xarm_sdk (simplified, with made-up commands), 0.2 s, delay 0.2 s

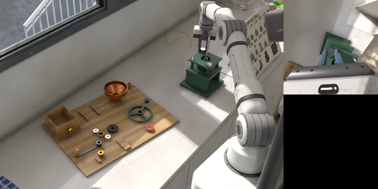R 608 -475 180, -2 2 -100, -87 -49 1, 25. Base. Camera -281 953 1233, 52 -57 -64, -73 -69 2
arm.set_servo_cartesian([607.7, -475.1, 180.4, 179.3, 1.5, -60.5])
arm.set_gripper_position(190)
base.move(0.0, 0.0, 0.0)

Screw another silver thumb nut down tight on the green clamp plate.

arm.set_servo_cartesian([607.5, -475.5, 180.0, 178.5, 0.2, -113.0])
arm.set_gripper_position(0)
base.move(-0.2, 0.0, 0.0)
